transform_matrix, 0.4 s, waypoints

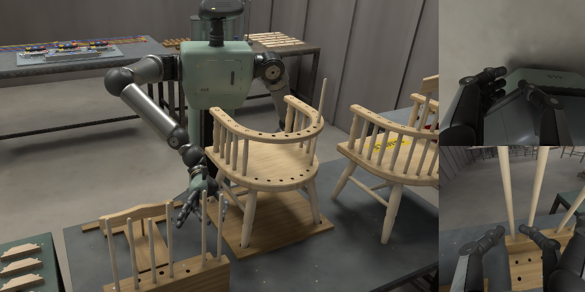R 781 -82 835, 90 20 -38, 21 -98 0, 23, tips 0 -21 145, 23 102 129, 0 20 147, -23 103 129. L -140 295 212, 0 -2 -100, 100 1 0, 20, tips 0 20 145, 23 -18 146, 0 -18 146, -23 -18 146. Base. Camera 1656 -192 1566, -87 12 -48, 12 99 3
right matrix: 0.374 0.214 0.902 0.781 0.081 -0.977 0.198 -0.082 0.924 -0.001 -0.383 0.835; gripper: 0.023; thumb: 0.000 -0.021 0.145; index: 0.023 0.102 0.129; middle: 0.000 0.020 0.147; ring: -0.023 0.103 0.129
left matrix: -0.013 1.000 0.002 -0.140 1.000 0.013 -0.023 0.295 -0.023 0.002 -1.000 0.212; gripper: 0.020; thumb: 0.000 0.020 0.145; index: 0.023 -0.018 0.146; middle: 0.000 -0.018 0.146; ring: -0.023 -0.018 0.146
base: 0.000 0.000 0.000

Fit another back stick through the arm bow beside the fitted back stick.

right matrix: 0.375 0.215 0.902 0.791 0.081 -0.977 0.199 -0.079 0.924 -0.001 -0.384 0.834; thumb: 0.000 -0.020 0.145; middle: 0.000 0.019 0.147
left matrix: -0.013 1.000 0.003 -0.140 1.000 0.013 -0.022 0.295 -0.022 0.002 -1.000 0.212; index: 0.023 -0.019 0.147; middle: 0.000 -0.019 0.147; ring: -0.023 -0.019 0.147
